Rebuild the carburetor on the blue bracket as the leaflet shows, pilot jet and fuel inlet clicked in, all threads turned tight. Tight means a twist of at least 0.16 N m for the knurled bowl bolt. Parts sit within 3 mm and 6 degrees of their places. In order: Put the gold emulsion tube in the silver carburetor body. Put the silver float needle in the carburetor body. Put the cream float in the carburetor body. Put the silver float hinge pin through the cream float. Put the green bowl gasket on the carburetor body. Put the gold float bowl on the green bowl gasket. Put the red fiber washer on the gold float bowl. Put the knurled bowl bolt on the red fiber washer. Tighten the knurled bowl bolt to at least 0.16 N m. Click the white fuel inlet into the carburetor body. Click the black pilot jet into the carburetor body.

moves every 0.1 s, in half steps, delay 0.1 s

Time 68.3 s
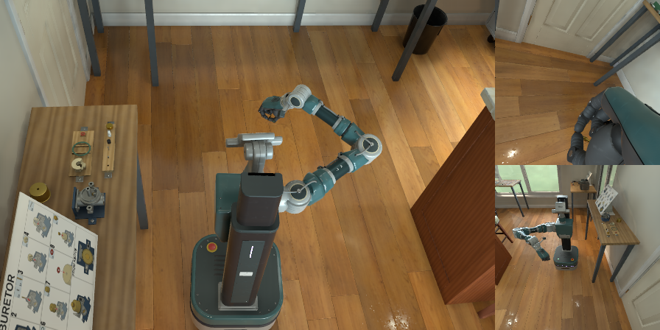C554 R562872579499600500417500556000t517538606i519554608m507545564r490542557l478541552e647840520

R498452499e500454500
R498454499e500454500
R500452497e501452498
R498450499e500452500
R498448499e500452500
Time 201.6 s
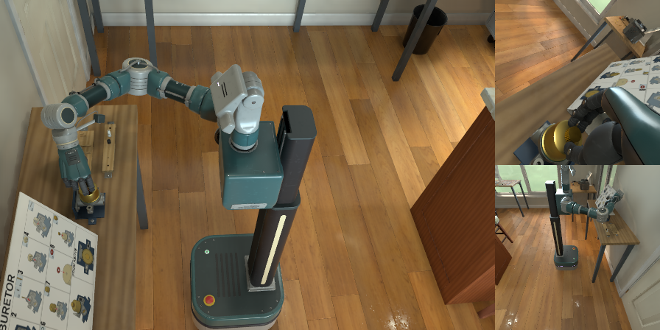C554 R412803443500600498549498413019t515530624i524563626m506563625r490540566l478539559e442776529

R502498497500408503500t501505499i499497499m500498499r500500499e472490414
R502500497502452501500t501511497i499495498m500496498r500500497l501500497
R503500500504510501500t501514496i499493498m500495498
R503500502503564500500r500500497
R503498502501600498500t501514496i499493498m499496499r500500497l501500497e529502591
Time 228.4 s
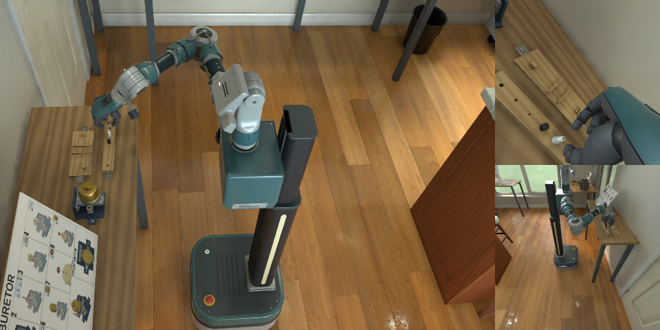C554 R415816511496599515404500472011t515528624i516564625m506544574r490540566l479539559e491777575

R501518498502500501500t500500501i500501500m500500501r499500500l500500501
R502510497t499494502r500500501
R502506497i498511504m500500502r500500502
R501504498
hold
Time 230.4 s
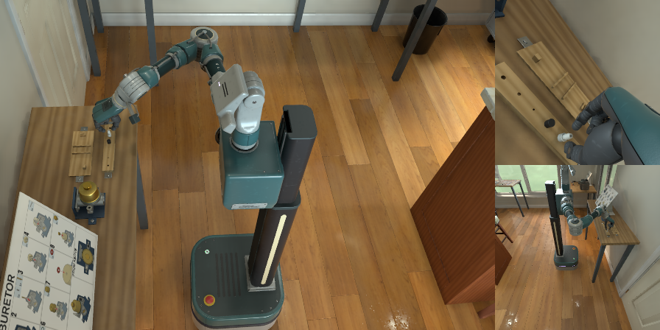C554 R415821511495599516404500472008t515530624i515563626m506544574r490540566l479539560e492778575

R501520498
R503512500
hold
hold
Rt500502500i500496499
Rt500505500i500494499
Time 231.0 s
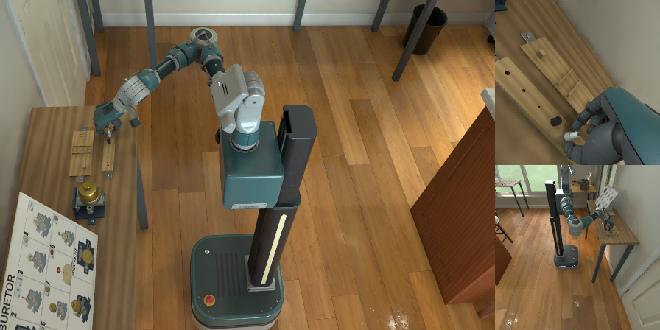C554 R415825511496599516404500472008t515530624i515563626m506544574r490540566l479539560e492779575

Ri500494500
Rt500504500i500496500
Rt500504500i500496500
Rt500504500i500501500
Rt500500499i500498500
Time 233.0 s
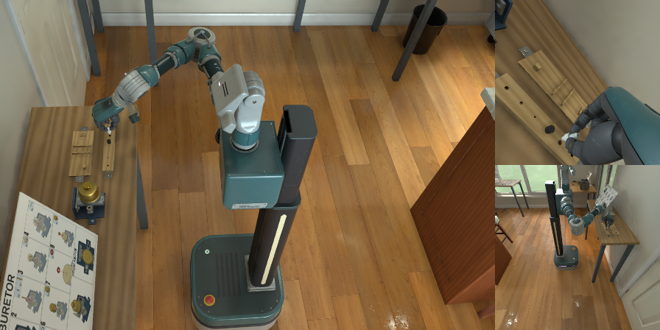C554 R416815507495599516404500473000t515536624i516556625m506544566r490542559l479541553e489778574

R531482390t501505499
R532486385t501507498i501494498r500500499
R534484387t501508498i501493498m500500499l500500499
R534484387t501509497i501492497m500500498r500501498l500500498
R532484388t501509497i502491497m500500497r500501498l500501498e407480410
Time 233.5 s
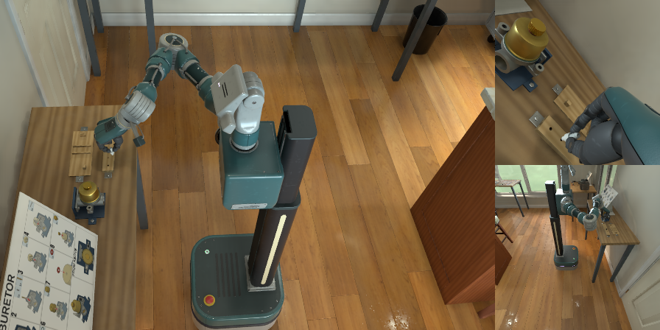C554 R424810479495599516404500473000t515537624i516556625m506544566r490542558l478541553e466776561

R529488386t501510497i502489496r500501498
R526492386m500501498l501501499
R523494384498498499500t501508497i501491497e432482386
R516496384t502507498i501493498e446462386
R508498388t501504499i500496499m500500501l500499500e458462390
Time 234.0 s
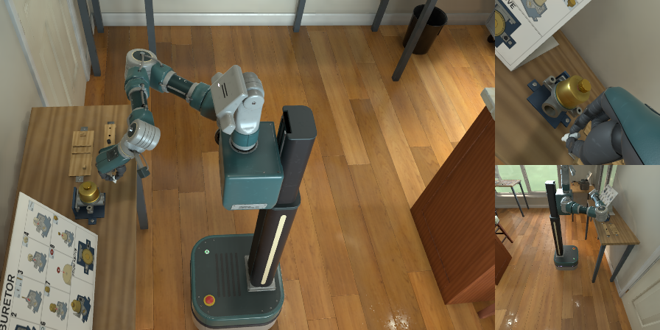C554 R430808451496599515404500472000t515537624i516555625m506545563r490543556l478542551e444771534

R480500403m500499502r500500501l500499501
R450500425t501505499i500495498r500499502
R434500458t501507498i501493497r500500501
R440500485t502508497
R455498498t502509497i502491497m500500499r500501499l500500499
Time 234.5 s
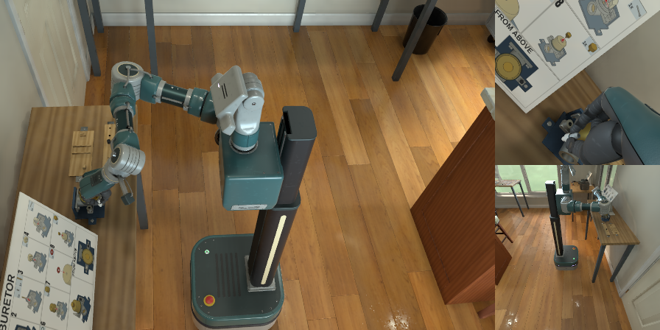C554 R419808432496599515404501472000t515537624i516556625m506544565r490542558l478541552e437767513

R468500500t502507498i501493498m500501498r500501498
R481502499t501503499i500496499m500500499r500500499
R491506499m500500501r500499501l501500501
R498506499t501504499m500499502r500499502
R501504498m500499502l501499502
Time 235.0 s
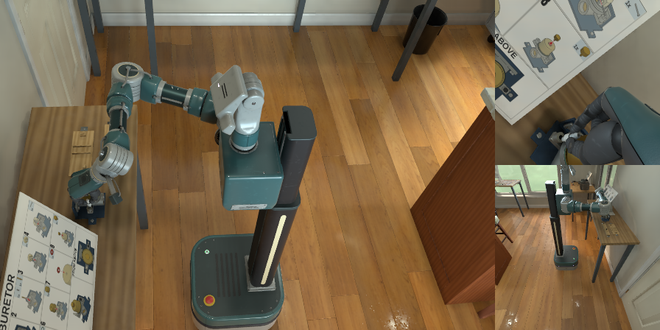C554 R414809432496599515404500472000t515536624i516556625m506545564r490542557l478541552e437768514

hold
hold
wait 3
R502504497500500503500
R501508496499500504500
R501512496499500504500
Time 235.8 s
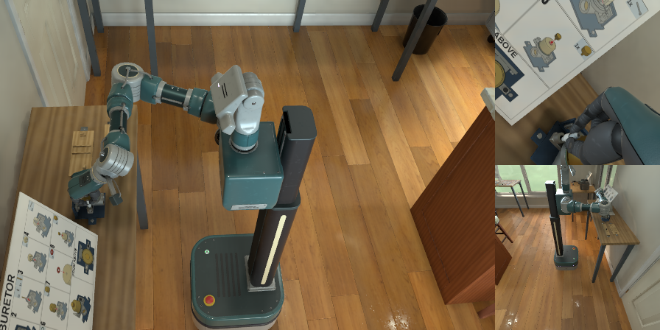C554 R414809432495599515404499472000t515536624i516556625m506544566r490542558l479540553e437768514

R500512497
R501508498
hold
hold
R503500500
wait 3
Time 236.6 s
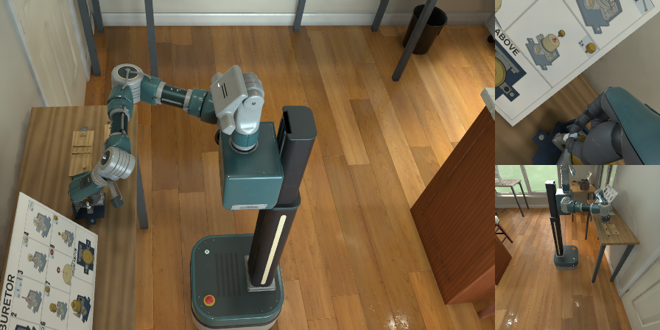C554 R413812432493599514404498472000t515536624i516556625m506544566r490542558l479540553e437770514

R502504497t501508497i501492497m500500501r500500501
R501508498t501513496i502487495m500501500r499500500l500501499
R501512498m500501498r500501498e500500503
R503514500t502513496l500501498
R503516500t503516494i503485494m500500498r500501498
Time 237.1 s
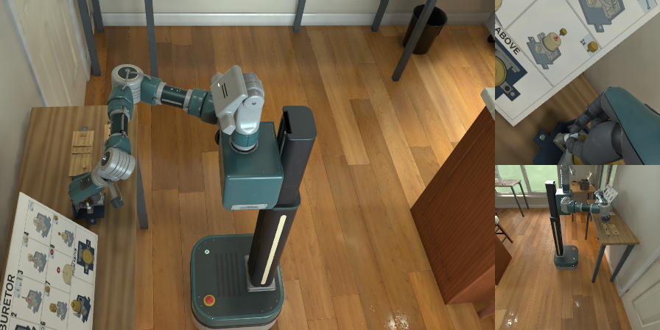C554 R413812431493599514404497472000t515537624i516555625m507544566r490542558l478541553e437770514

R501520498t503519493i503482492m500500498
Rt504522491i504479490
Rt504524490i504477489r500500499
Rt505527488i505475487
Rt505528487i505474486
hold
Rt506528487
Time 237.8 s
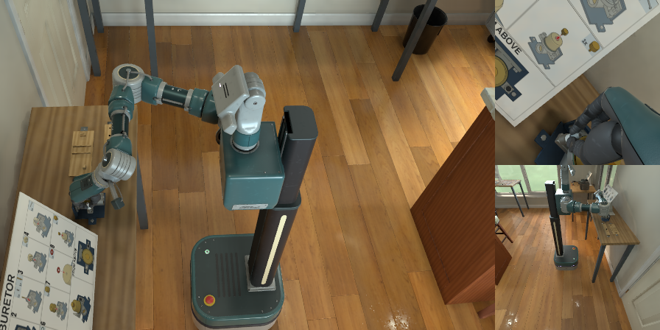C554 R413813431493599514404497472000t514538623i517554625m507545563r490543556l478541551e437770514

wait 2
R502510501
R502502501
R502496501
R502490501
R503488500
hold
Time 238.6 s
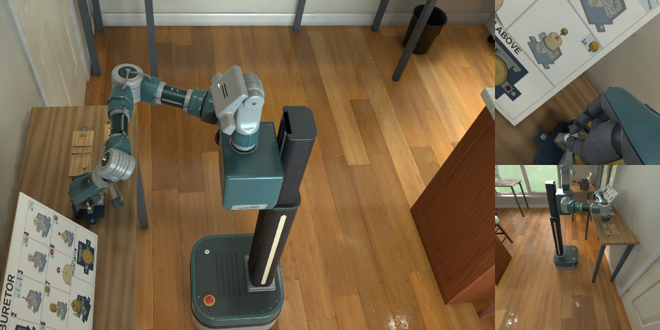C554 R413813431494599515404498472000t516538624i517554625m507545563r490543556l478541551e437770514

hold
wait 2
Rt502515494i502486494
Rt499500500i500499500
R501492498t500499500i500501500
Rt500499500i500501500
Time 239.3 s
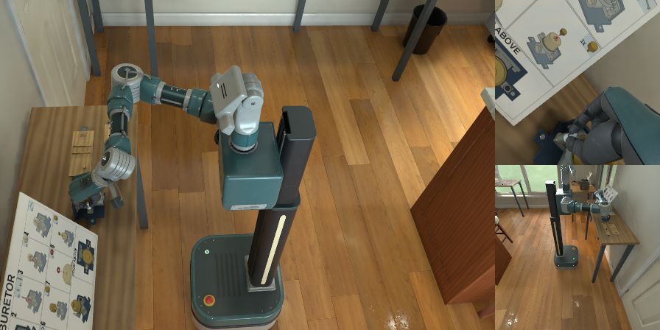C554 R413812431493599514404498472000t516537624i517555625m507545563r490543556l478541551e437769514

Rt500499499i500502499
Rt500498499i500502499
Rt500496500i499505500m500499504r500498503l500499502
Rt499496501i498505501r500497504l500498505
R504494498i498504501m500499508r500498506
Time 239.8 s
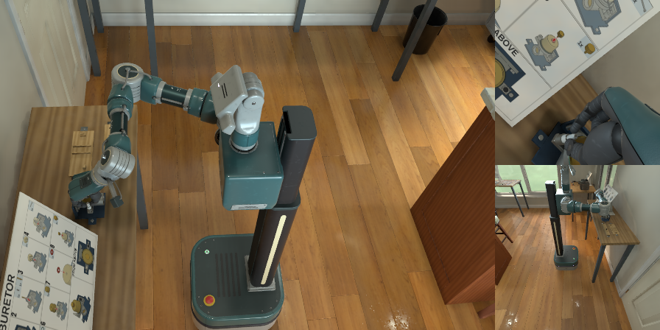C554 R413811432493599514404497472004t516532624i517559625m507544565r490542558l478541552e437769514

R504482498t499499500
R502460504t500499500i500503500r500500502l501500502
R502438514t500499500i500502500m500500502r500500502
R503438541498500499500m500500502r500500502l501500502
R505460577497500498500m500500502r500500502l500500502e527490583
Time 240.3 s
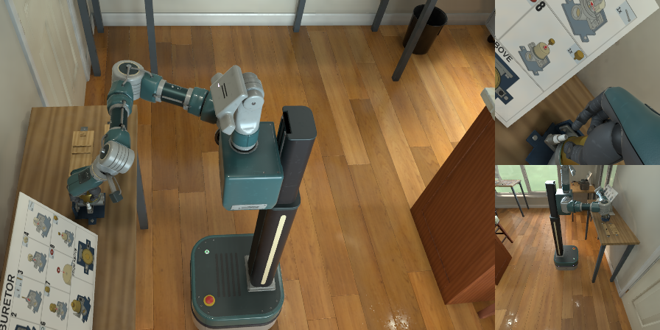C554 R413802433493599514404497472009t515530624i516564625m507543572r490540563l479539557e438764517

R504490606495500497500m499500502r500500502e542504610
R504506613494500498500r500500502l500500501
R505518611494500498500
R504526608495500497500
R504530608495500497500
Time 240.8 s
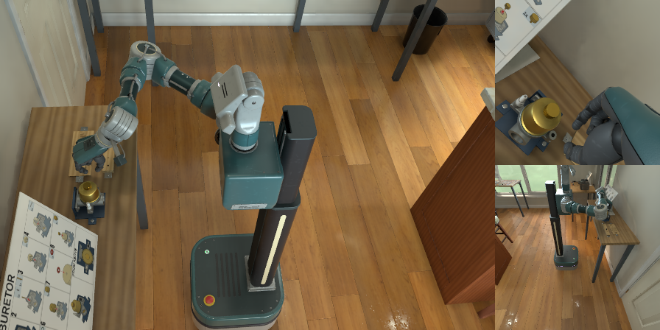C554 R414802460495599509404498472009t515529624i516564625m506543574r490540566l479539559e452769546

R505530607495500497500
R505530607495500497500
R504532608493500495500e609516585
R504532606492500497500
R504534601494500498500
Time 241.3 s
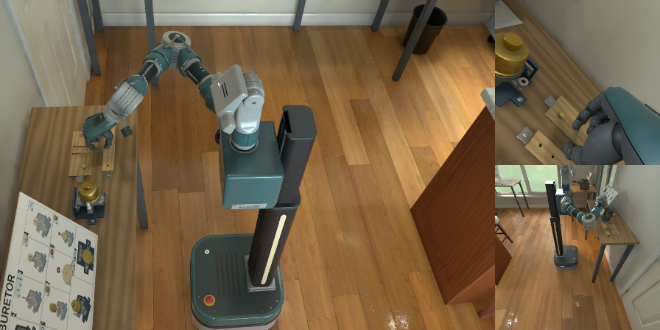C554 R415810488499600504404500472009t515529624i516564625m506543574r490540566l479539559e477775568

R504538581497500498500
R502542553
R500540527
R502532511
R503522502
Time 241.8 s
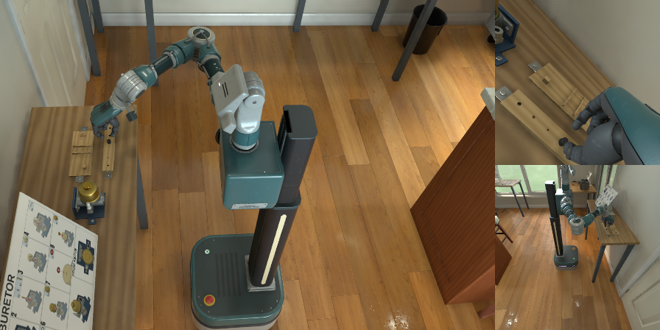C554 R415820503500600501404500472009t515529624i516564625m506543574r490540566l479539559e490777574

R503514500
R501510498
R501506498
hold
hold
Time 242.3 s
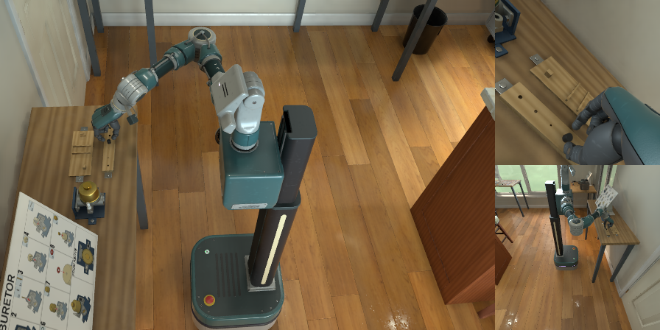C554 R416823504500600502404500472009t515529624i516564625m506543574r490540566l479539559e490778575

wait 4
R504504498497500500500
R504510498
R504516498
R502514497
R502508497
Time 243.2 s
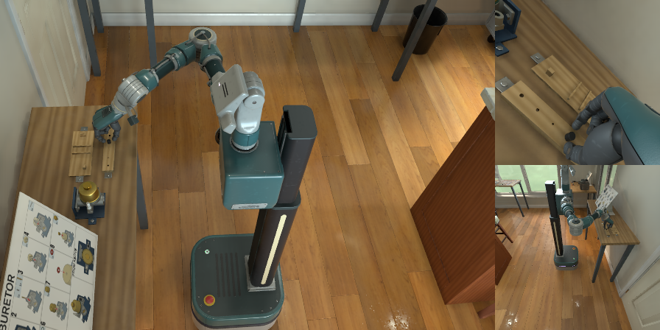C554 R416825504500600500404500472009t515529624i516564625m506543574r490540566l479539559e491778575

hold
hold
Rt500505500i500495500
hold
R501500498t500505500i500495500
Rt500505500i501495500
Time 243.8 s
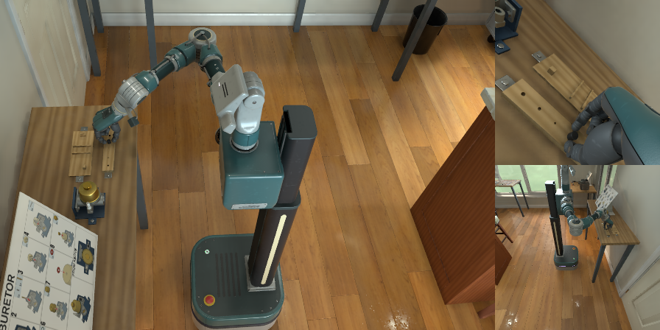C554 R416826504500600500404500472004t515533624i516561626m506543574r490540566l479539559e491779575

Rt500503500i501495500
Rt500504499i500496499
Rt501508497i501492497m500500498r500500498l500500498
Rt501512495i502489495m501500497r500500497l501500497
Rt501511496
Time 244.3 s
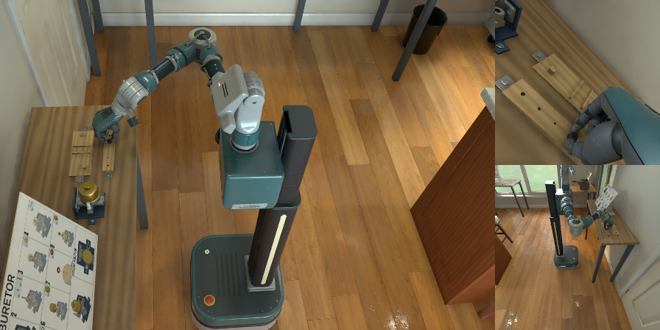C554 R416826504500600500404500472000t515535624i516558625m506543573r490540564l479539558e491779575

Rt501512496i502488496m500500497r500500497l501501497
Rt501510497i501490497m500500497r500500497
Rt500506499i500493499m500500497l500500498
Ri500494498m500500497r500500497l500500498
R503492500t501506499m500500497r500501498l500501499
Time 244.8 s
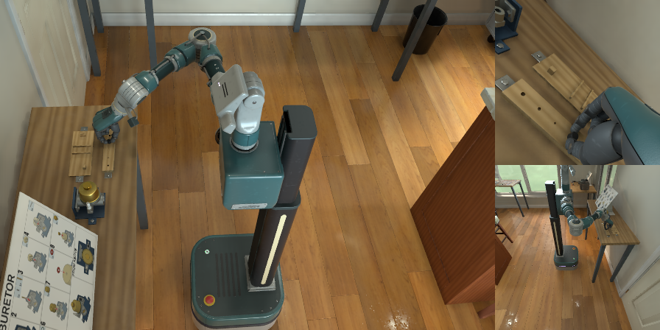C554 R416826504500600500404500472001t515535624i516558626m507543568r490540561l479540554e491779575

R503480500m500501498
R502460487
R500444466
R496444436
R493458407e413488460
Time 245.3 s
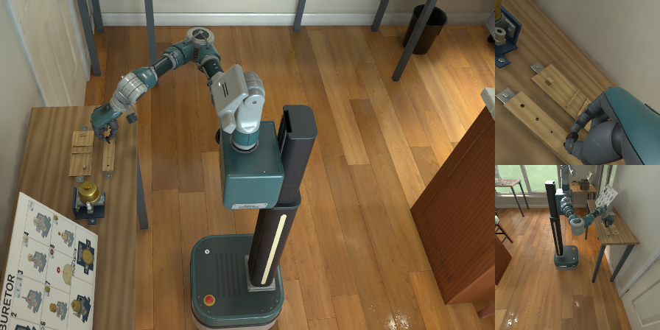C554 R415816498499600500404499472001t515535625i516558625m507544566r490541559l479541553e485777572

R492472387
R491474381
R493476382
R493476385
R495482396e423486421
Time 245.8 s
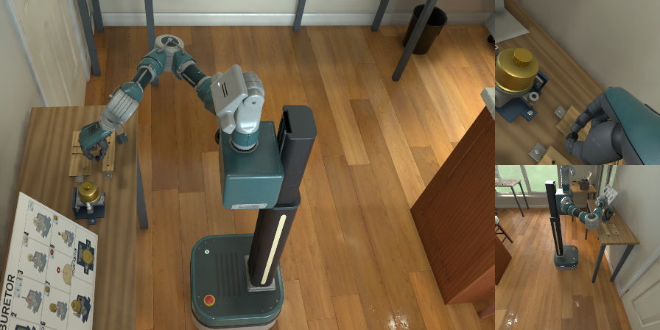C554 R413811472500600500404500472001t515535625i516558625m507544566r490541559l479541553e463775559

R495488413e443486435
R498494437
R501500457
R501504474497500500500
R500508486
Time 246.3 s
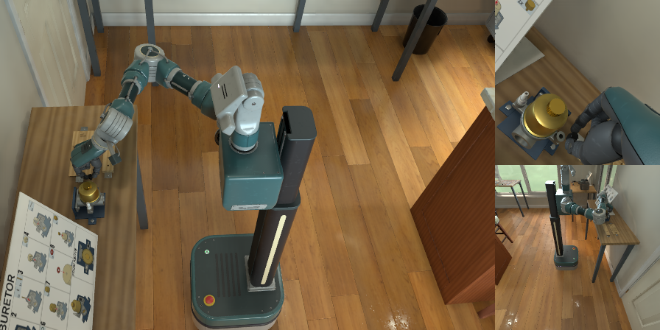C554 R411809454500600500404500472001t515535625i516558625m507544566r490541559l479541553e449773542

R502508494
R502506497
hold
hold
R501500498
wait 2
